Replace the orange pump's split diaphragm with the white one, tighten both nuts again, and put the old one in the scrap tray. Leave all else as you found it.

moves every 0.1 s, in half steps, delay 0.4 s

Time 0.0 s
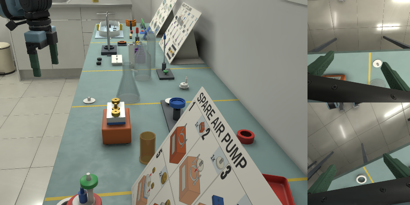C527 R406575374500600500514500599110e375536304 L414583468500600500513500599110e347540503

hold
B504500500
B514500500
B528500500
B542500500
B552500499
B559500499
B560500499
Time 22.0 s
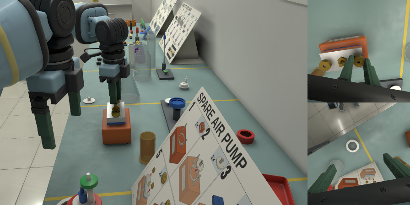C527 R458575366500600500514500599110e427536297 L472601448500600500515500599023e409541491

L498500500498394500500
L498500500498392502500e498482490
L498500498500392502500
L498500498500392500500
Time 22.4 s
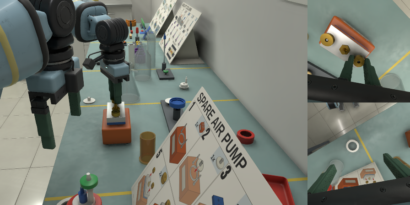C527 R458575366500600500514500599110e427536297 L472601448500600500432500573023e408535489

L498500498500392500500
L498500498500400502500
L498500500500438502500
L500502500500476500500
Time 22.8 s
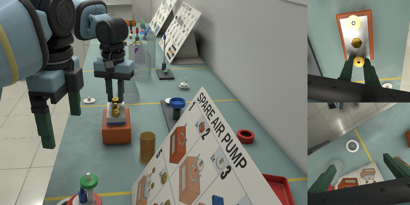C527 R458575366500600500514500599110e427536297 L472601448500600500401500511023e407532487

hold
hold
L500502498500502500510
L500502498500502500508
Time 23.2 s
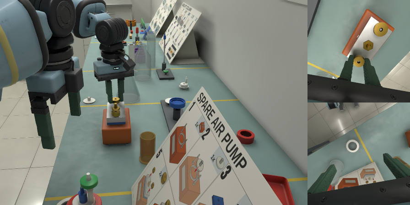C527 R458575366500600500514500599110e427536297 L472601448500600500411500454023e406526483

L500500500
hold
L500498500500508500500
L500500500500544500500
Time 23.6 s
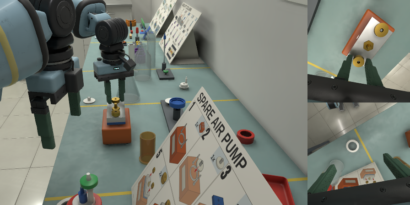C527 R458575366500600500514500599110e427536297 L472601448500600500411500454033e406526483

L500500500500584500500
L500500500500604500500
L500500500500606500500
L500500500500608500500
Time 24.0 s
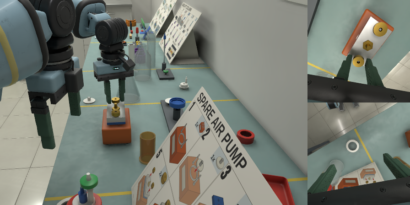C527 R458575366500600500514500599110e427536297 L472601448500600500406500467031e406528484

L500500500500608500500
L500500500500608500500
L500502500500608500500
L500502500500608500500
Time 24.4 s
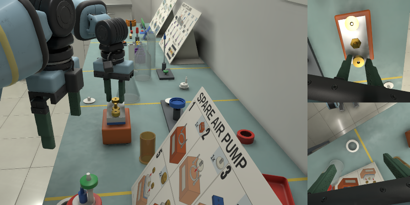C527 R458575366500600500514500599110e427536297 L472601448500600500410500544031e407534488

L500500500500608500500
L500500502500608500500
L500500500500608500500
L500500500500608500500
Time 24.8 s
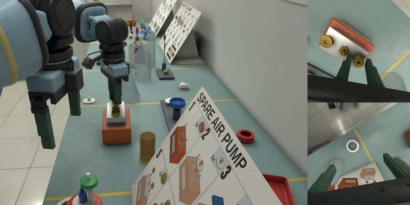C527 R458575366500600500514500599110e427536297 L472601448500600500460500591031e408537490

L500500500500606498500
L500500500500608498500
L500500500500608500500
L500500500500606500500
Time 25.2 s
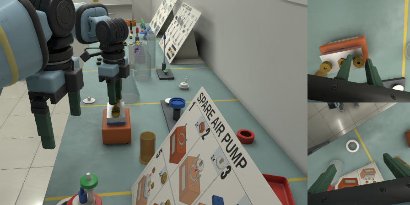C527 R458575366500600500514500599110e427536297 L472601448500600500538500592031e409541491

L500500500500606500500
L500500500500608498500
L500502500500608498500
L500500500500608500500e506516504
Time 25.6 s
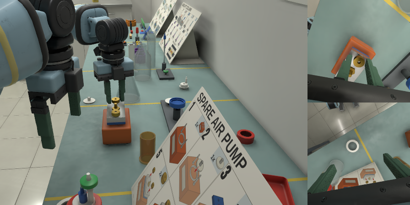C527 R458575366500600500514500599110e427536297 L472601448500600500593500536031e409544493

L500500500502608500500
L500500500500606498500
L500500500500606500500
L500500500500608500500
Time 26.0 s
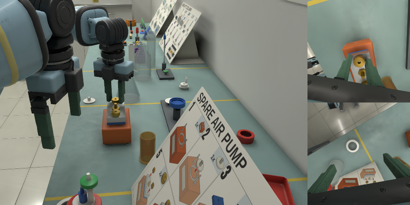C527 R458575366500600500514500599110e427536297 L472601448500600500591500458031e410546493

L500500500500600498500
L500500500500564498500
L500500500500524500500
hold
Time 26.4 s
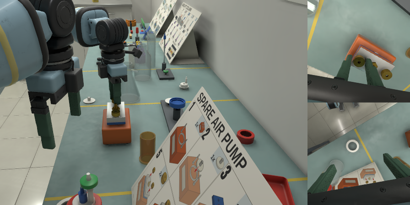C527 R458575366500600500514500599110e427536297 L472601448500600500523500403031e411549494

hold
L500500500500498500469
hold
hold
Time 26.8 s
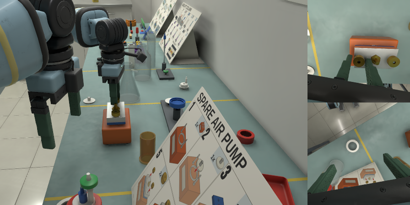C527 R458575366500600500514500599110e427536297 L472601448500600500495500400031e411549494

hold
L500500500500492500500
L500500500500456500500
L500500500500416500500
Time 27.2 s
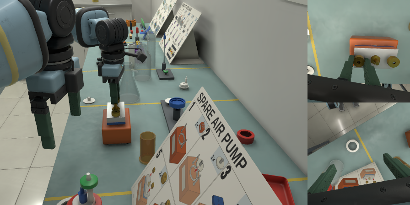C527 R458575366500600500514500599110e427536297 L472601448500600500495500400023e411549494

L500500500500396500500e500496498
L500500500500394502500
L500500500500394502500
L500500500500392500500
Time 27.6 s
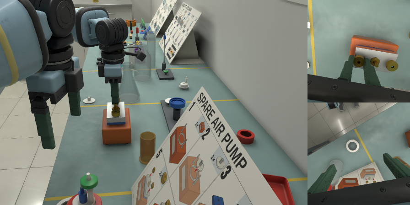C527 R458575366500600500514500599110e427536297 L472601448500600500527500404023e410548494

L500500502500392500500
L500500502500392502500e500496498
L500500502500392502500
L500500502500392502500
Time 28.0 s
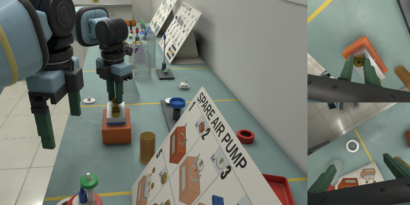C527 R458575366500600500514500599110e427536297 L472601448500600500583500444023e410547494

L498500500500392502500
L498500502500392502500
L498500500500392502500
L498500500500392502500
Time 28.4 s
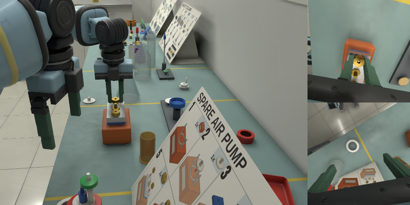C527 R458575366500600500514500599110e427536297 L472601448500600500598500521023e410546493

L498500500498392502500
L498500500498394502500e496488496
L498500500500394502500
L498500500500392500500
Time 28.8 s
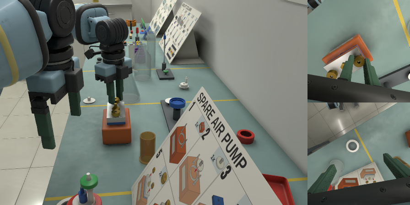C527 R458575366500600500514500599110e427536297 L472601448500600500552499585023e409542492

L498500500498392500500
L498500500498392502500e496486494
L498500500498392502500
L498500498500392500500
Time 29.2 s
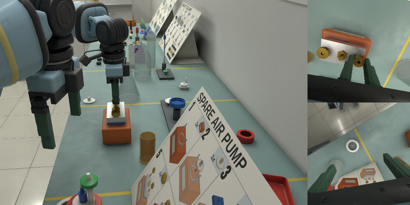C527 R458575366500600500514500599110e427536297 L472601448500600500466500594023e408538490

L498500498500392500500
L498500498500392500500
L498500498500392502500
L498500498498400502500
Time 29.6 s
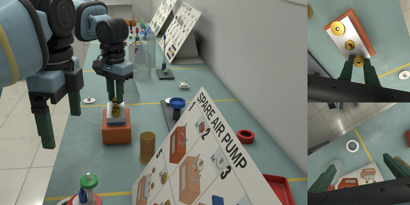C527 R458575366500600500514500599110e427536297 L472601448500600500413500549023e408535489

L500502498500438500500
L500502498500478500500
hold
hold
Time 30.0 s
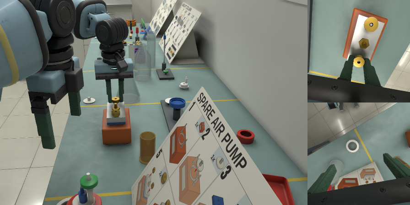C527 R458575366500600500514500599110e427536297 L472601448500600500404500471023e407529485

L500500500500500500500
hold
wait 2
L500500500500500500510
L500500500500500500508
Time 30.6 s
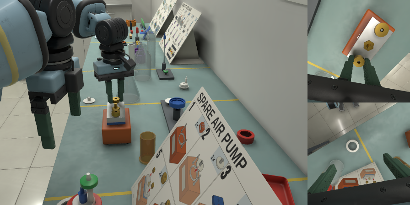C527 R458575366500600500514500599110e427536297 L472601448500600500411500454023e406527483

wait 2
L500500500500504500500
L500500498500538500500
L500500498500580500500
L500502500500602500500
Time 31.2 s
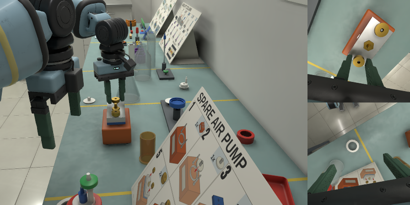C527 R458575366500600500514500599110e427536297 L472601448500600500411500454031e406527483

L500502500500606500500
L500500500500606500500
L500500500500608500500
L500500500500608500500
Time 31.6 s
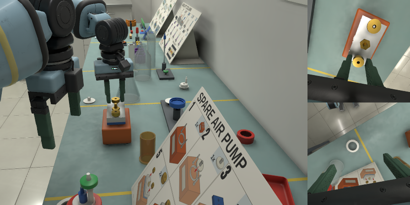C527 R458575366500600500514500599110e427536297 L472601448500600500402500481031e407529485

L500500502500608500500
L500500502500608500500
L500500500500608500500
L500500500500608500500
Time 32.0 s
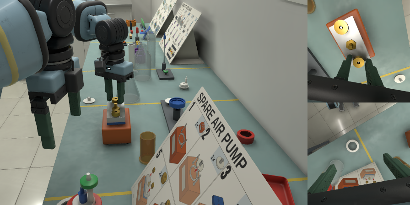C527 R458575366500600500514500599110e427536297 L472601448500600500418500558031e408535489

L500500498500608500500
L500500500500606500500
L500500500500606498500
L500502500500608498500
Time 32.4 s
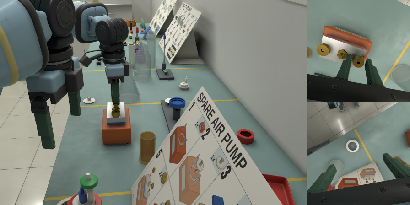C527 R458575366500600500514500599110e427536297 L472601448500600500485500599031e408539491

L500500500500608500500
L500500500500608500500
L500500500500608500500
L500500500500608498500
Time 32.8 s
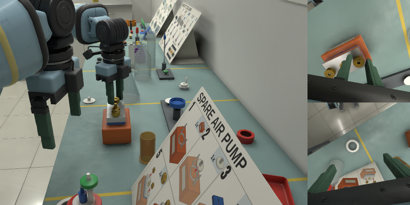C527 R458575366500600500514500599110e427536297 L472601448500600500568500573031e409543492

L500500500500608498500
L500500500502608500500
L500500500502608500500
L500500500500606500500e504516504
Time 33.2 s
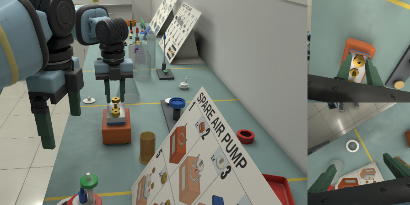C527 R458575366500600500514500599110e427536297 L472601448500600500599500511031e410545493

L500502500500608500500
L500502500500606500500
L500498500500604498500
L500500500500572500500
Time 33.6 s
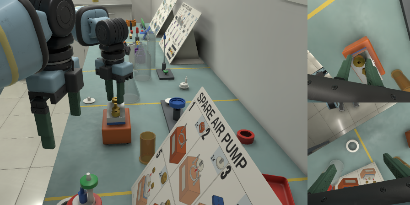C527 R458575366500600500514500599110e427536297 L472601448500600500570500428031e411548494

L500500500500528500500
hold
hold
L500500500500500500469
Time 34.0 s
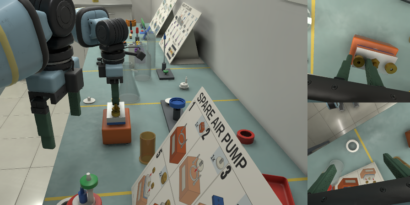C527 R458575366500600500514500599110e427536297 L472601448500600500508500400031e411549494

hold
hold
hold
L500500500500496500500
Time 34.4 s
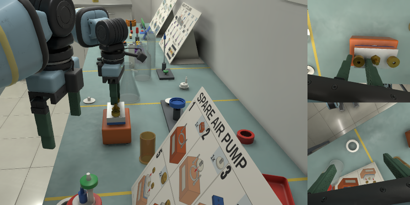C527 R458575366500600500514500599110e427536297 L472601448500600500495500400031e411549494

L500500500500464500500
L500500500500422500500
L500500500500398500500
L500500500500394500500e500494498
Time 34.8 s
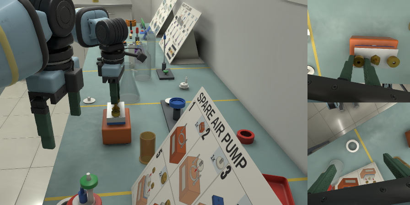C527 R458575366500600500514500599110e427536297 L472601448500600500496500400023e411549494

L500500500498392500500
L500500500498392500500
L500500500500394502500
L500500500500392502500
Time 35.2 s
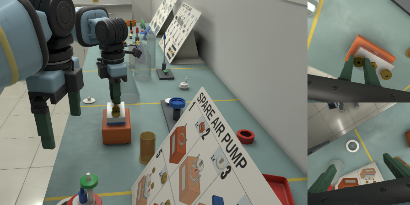C527 R458575366500600500514500599110e427536297 L472601448500600500551500414023e410548494

L498498500500392500500e498496500
L498498500500394500500
L498498500498392502500
L498498500498392500500
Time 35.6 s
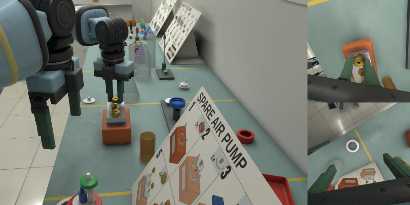C527 R458575366500600500514500599110e427536297 L472601448500600500597500477023e410546493

L498498500500392502500
L498498500500392502500
L498498500500392502500
L498498500498392502500
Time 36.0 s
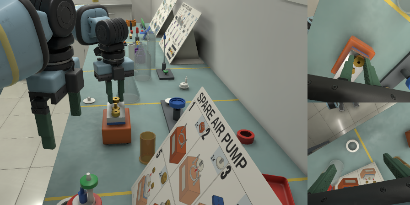C527 R458576366500600500514500599110e427536297 L472601448501600500578500562023e409544493

L498498500498390500500
L498498500500392500500e496488494
L498498500500392502500
L498498500498392502500
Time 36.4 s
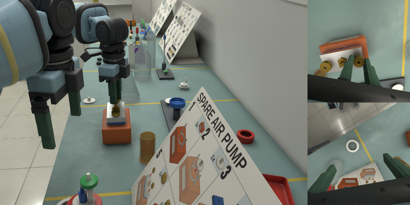C527 R458575366500600500514500599110e427536297 L472601448500600500509500600023e409540491

L498498500500392500500
L498498498500392500500
L498498498500392500500
L498498500500392500500
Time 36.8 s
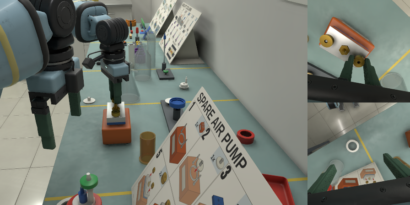C527 R458576366500600500514500599110e427536297 L472601448500600500442500582023e408538490

L498498498500394502500
L498498498498396502500
L500498498500430500500
L500500500500470500500
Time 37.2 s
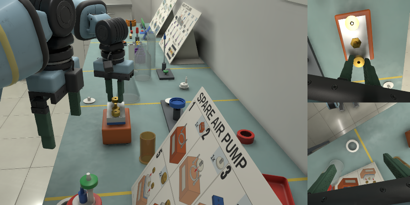C527 R458575366500600500514500599110e427536297 L472601448500600500401500515023e407532487

hold
hold
L500486498
L498472500500504500500
